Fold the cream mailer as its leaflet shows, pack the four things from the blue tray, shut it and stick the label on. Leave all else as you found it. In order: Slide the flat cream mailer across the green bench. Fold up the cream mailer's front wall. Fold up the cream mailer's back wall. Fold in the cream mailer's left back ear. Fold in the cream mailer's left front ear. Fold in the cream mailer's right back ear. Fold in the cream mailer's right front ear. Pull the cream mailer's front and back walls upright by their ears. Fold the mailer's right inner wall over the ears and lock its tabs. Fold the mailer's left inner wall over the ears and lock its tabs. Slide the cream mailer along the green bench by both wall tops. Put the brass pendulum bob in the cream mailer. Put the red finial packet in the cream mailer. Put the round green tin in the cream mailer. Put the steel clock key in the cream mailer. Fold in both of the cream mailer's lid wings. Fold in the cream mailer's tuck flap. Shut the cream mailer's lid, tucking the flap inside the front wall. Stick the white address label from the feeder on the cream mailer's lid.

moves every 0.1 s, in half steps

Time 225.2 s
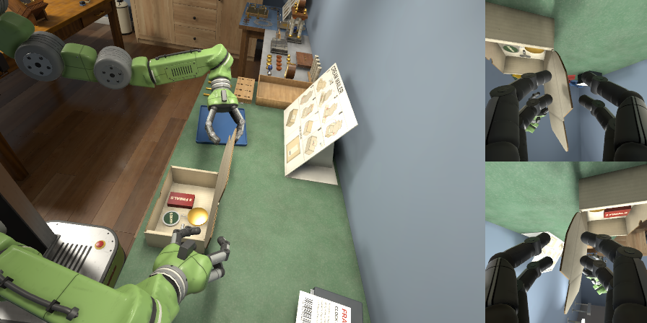C544 R495629317529560574406503535039t519473647i518527647m482527647r482473647e404596298 L501629401518561423598497520037t518527647i518473647m482473647r482527647e414597434

R499522532500498500500t500503500i500497500m500496500r500503500 L494526461t500497500i500503500m500503500r500497500
R499514520t500506500i500494500m500494500r500505500 L496516477t500495500i500505500m500505500r500495500
Rt500506500m500494500r500505500 L497504491t500495500i500505500m500505500r500495500
Rt500506500i500494500m500494500r500505500 Lt500495500i500505500m500505500r500495500
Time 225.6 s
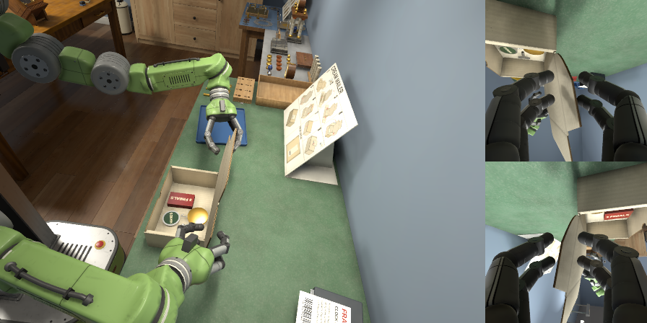C544 R495632321528560575406503534029t519478647i518522647m482522647r482477647e404597300 L501632396518561423598497520029t518522646i518477647m482477647r482523647e414600432

Rt500506500i500494500m500494500r500505500 Lt500495500i500505500m500505500r500495500
Rt500506500i500494500m500494500r500505500 Lt500495500i500505500m500505500r500495500
Rt500506500i500494500m500494500r500505500 Lt500495500i500505500m500505500r500494500
Rt500506500i500494500m500494500r500505500 Lt500495500i500505500m500506500r500494500
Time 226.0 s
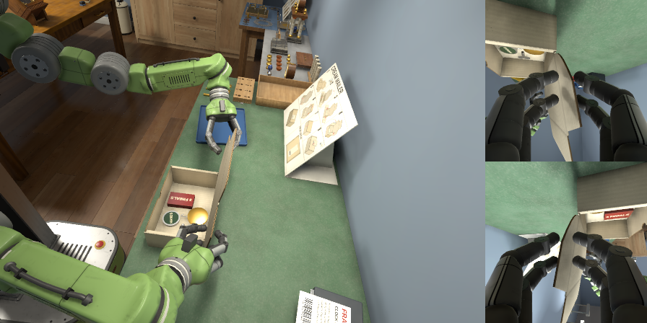C544 R495632321529560575406503534014t519486647i518516647m482515647r482483647e404597300 L501632396518561423598497520017t518516646i518483647m482483647r482517647e413600432

Rt500506500i500494500m500494500r500505500 Lt500495500i500505500m500505500r500494500
Rt500506500i500494500m500494500r500506500 Lt500495500i500505500m500506500r500494500
Rt500506500i500494500m500494500r500506500 Lt500495500i500505500m500506500r500494500
Rt500505500i500494500m500494500r500506500 Lt500495500i500505500m500506500r500494500
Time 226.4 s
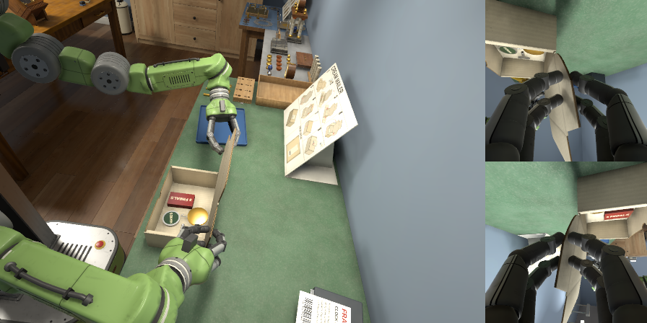C544 R495632321529560575406503534002t519492647i518510647m482510648r482489647e404597300 L501632396518561423598497520005t518510647i518489647m482490647r482510647e413600432

Rt500500499i500499499m500499499r500506500 Lt500495500i500505500m500506500r500499500
Rt500504498i500496498m500495498r500502499 Lt500501500i500506500m500501500
Rt500513494i500484492m500484492r500513493 Lt500492496i500512495m500512494r500486494
Rt500520490i500473485m500473485r500524486 Lt500483491i500522487m500523486r500474486
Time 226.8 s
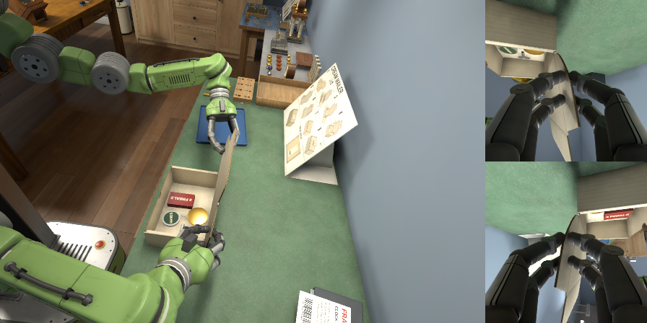C544 R495632321528560575406503534000t519493647i518508647m482508647r482492647e404597300 L501632396518561423598497520000t518509647i518493647m482493647r482509647e414600432

R494498501498504500500t500524486i500466479m500466479r500530481 L494498499502496500500t500476486i500529480m500531480r500466478
R479496505497526504500e454552519 L480496499503476505500t500478487r500467479
R462494510496550510500m500468480e419584537 L462494496505454507500m500529482
R451494516500560510500i500468480m500469480e405582545 L451494492503444509500i500528482e403572472
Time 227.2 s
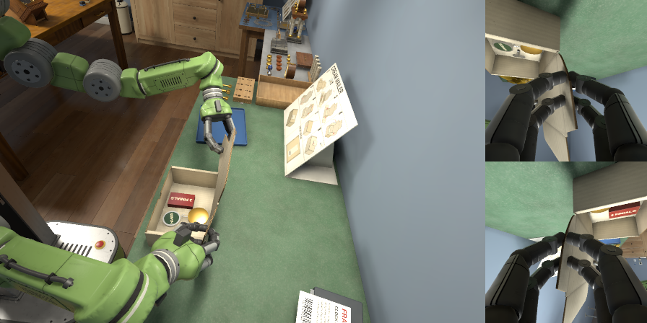C544 R493632322537562569411501546000t519494647i518507646m482506647r482493646e394607304 L499632395525563426595499532000t518507646i518494646m482494646r482507646e404607429

R454496523505562509500e407566545 L452494486496440510500r500469480e406566470
R463498528511562506500 L459496477490440509500e408556470
R470500533515562505500 L464500472485440506500e408546470
R473502538520560499500 L469504466481440503500e408542470
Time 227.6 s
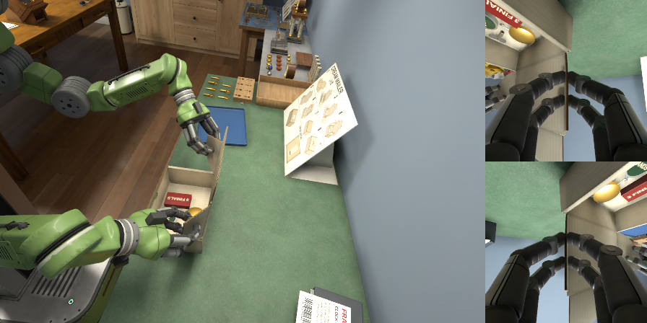C544 R484631326563563546446493584000t519495646i518507647m482507647r482494645e375620314 L489632392554563444568507573000t518506645i518494646m482493646r482506646e383619423

R479504541523560496500e451524524 L472504463478440498500e413538473
R483506542524560490500 L476506461475440494500t500480489m500531480r500470482
R487508540523558482500t500521488m500467478r500526484 L482508461474442487500
R479518531518538465500 L476518472477462468500t500481490i500530481r500471483
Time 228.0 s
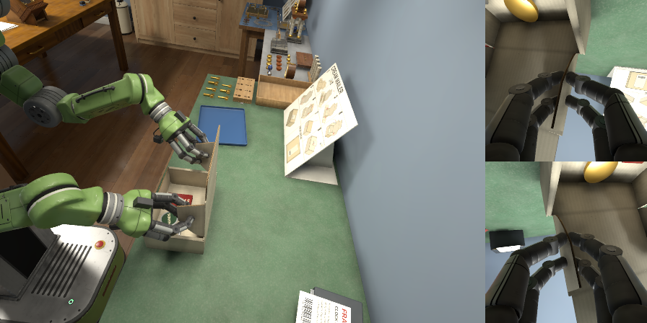C544 R481632334582553523486480597000t519496645i518508647m482508648r482495645e358627322 L485633386577553464530520593000t518505645i518493646m482492647r482505645e365627418

R468530519507516446500 L466530486486486449500
R465534512499502443500 L465534494493498444500
R470534509497498447500t500520489i500466478 L470536495495502448500t500482490i500531479
R477534506495496455500 L476536496497504455500m500533477r500471482
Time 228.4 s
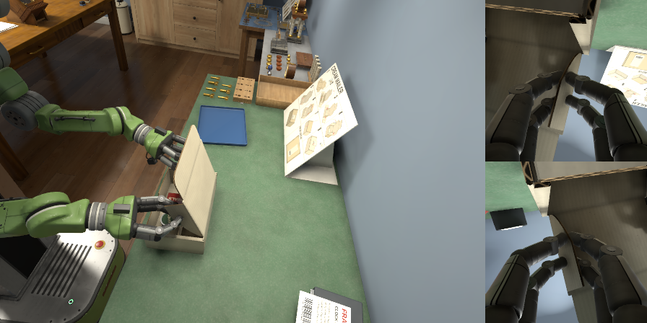C544 R475638336597518517486484598000t519496645i518508648m482508648r482494645e338634322 L479638385593518467530515594000t518505645i518492647m482492647r482506646e346634421

R484528497489492468500 L485530504506508466500
R491520492483486481500 L490522509514514478500
R497510493484486487500i500465477m500466477r500526485 L497512508513514486500m500533478r500472483
hold
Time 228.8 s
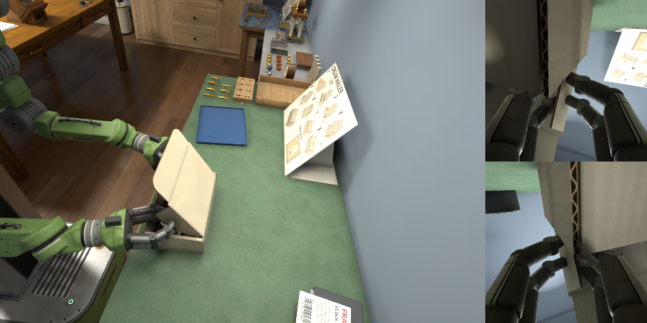C544 R473642334597503523477496597000t519496645i518508648m482508648r482495644e335639323 L477641386592503462538503592000t518505645i518492647m482492647r482505645e343639422

R500500502
L498502498
Rt500519490i500466478m500467478r500525486
Rt500509496i500482492m500483492r500512495
Rt500499500i500499500m500500501r500500501
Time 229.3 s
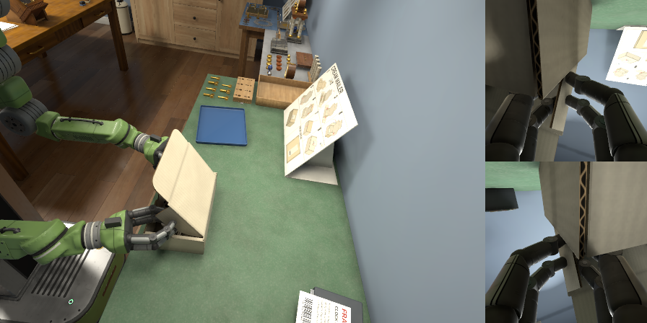C544 R473642334597502524476497597000t519496646i518509648m482508648r482494645e335639323 L477642387592502461539502592000t518505645i518492647m482492647r482505645e343639421

Ri500501500m500501500r500499500 Lt500483491i500532479r500472484
Rt500499499i500501499m500501499r500498499
Rt500498500i500501499m500502499r500498499
Rt500497500i500503499m500503499r500497500 Lm500534477
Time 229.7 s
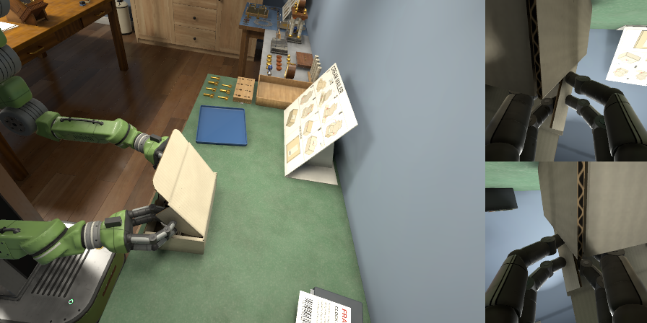C544 R473642334597502524476497597002t519493645i518511648m482510648r482492645e335639323 L477641387592502461539502592000t518505645i518492647m482492647r482505646e343639421

Rt500490501i500509499m500509499r500489501
Rt500483500i500512499m500512499r500482501
Rt500483500i500509499r500486501
Rt500490500i500504500m500505500r500495501
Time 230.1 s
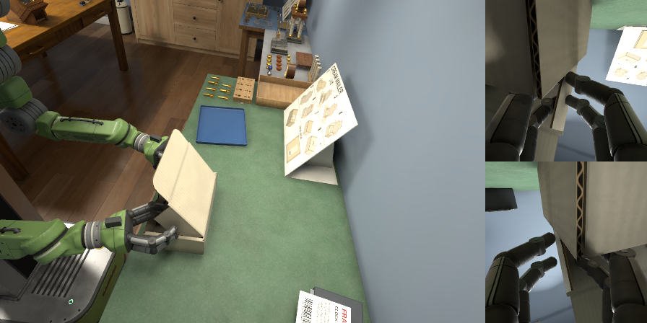C544 R473642334597502524476497597029t519476646i518521647m482520647r482477646e335639323 L477641387592502461539502592000t518505645i518492647m482492647r482505646e343639421

Rt500500501i500501500r500501501
Rt500504500
Rt500504500 Li500532478r500473485
hold
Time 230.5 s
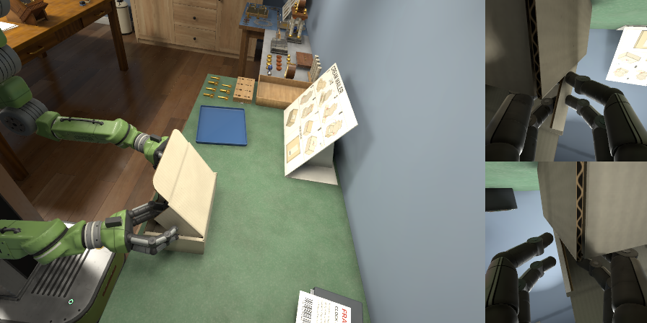C544 R473642334597502524476497597029t519477646i518522647m482522647r482477647e335639323 L477641387592502461539502592000t518505645i518492647m482492647r482505646e343639421

R484498499
R462498498
R444498495504502503500 Lt501484492
R435498491507506505500
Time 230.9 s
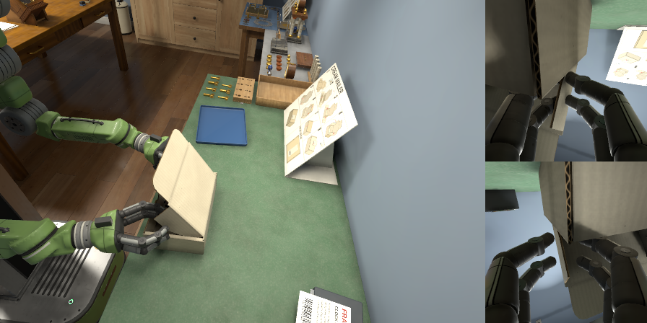C544 R466642334597503524477496597029t519478646i518522647m482522647r482478647e328639323 L477641387592502461539502592000t518505645i518492647m482492647r482505646e343639421

R442498472512514512500
R459498444519520519500t500499500i500501500m500501500r500499500
R502492429524524524500t500494500i500507500m500507500r500494500
R555488428528526529500t500496500i500504500m500504500r500496500e565498499 Lm500534476r500474485
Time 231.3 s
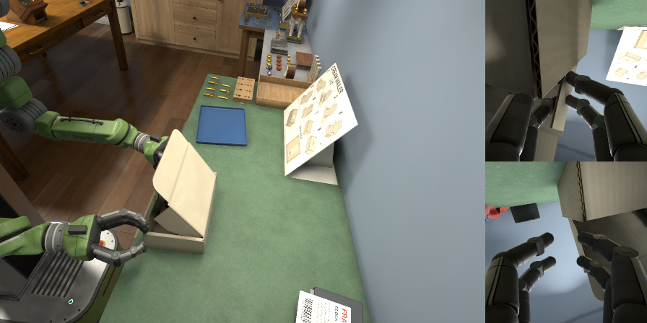C544 R458641324598514512491481598032t519476646i518524647m482524647r482476647e320635325 L477641387592502461539502592000t519505645i518493647m482492647r482505646e343639421

R579464440528526529500t500496500i500505500m500505500r500495500e597502490
R572428455526526529500t500494500i500506500m500506500r500494500e604496487
R553402474524526526500m500506500
R538386490521522522500r500496500
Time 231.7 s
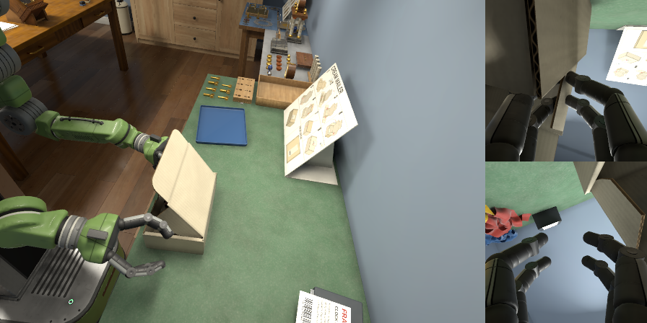C544 R473629313595532499514464592046t519469646i518531647m482531647r482469647e342634322 L477641387592502461539502592000t518505645i518493647m482492647r482505646e343639421

R531390509526526529500
R527404523538536541500
R519422532545542548500 Lt500484492i500533477m500535475r500474486
R512440538546546550500
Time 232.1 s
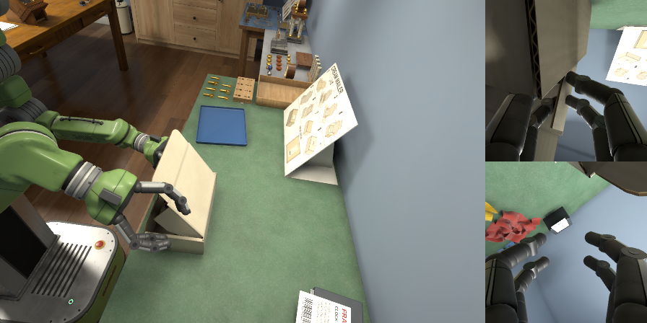C544 R479609317581557489546450573049t519467646i518532647m482533647r482467647e368621323 L477642387592502461539502592000t518505645i518493647m482492647r482505646e343639421

R509452542548546553500
R509456544548546553500
R508464560544542550500
R506476584537538543500
